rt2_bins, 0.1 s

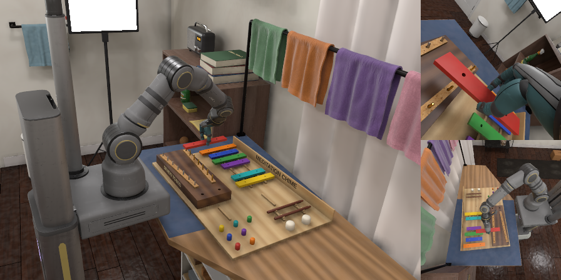R 464 200 134, 0 0 -100, 1 100 0, 15, tips 13 19 104, 13 58 105, 6 36 57. Base. Camera -250 -1035 838, 46 77 -44, 87 -49 4

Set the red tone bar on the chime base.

0 114 139 127 128 128 128 253 128 128 128 128 128 128 128 128 128 128 128 128
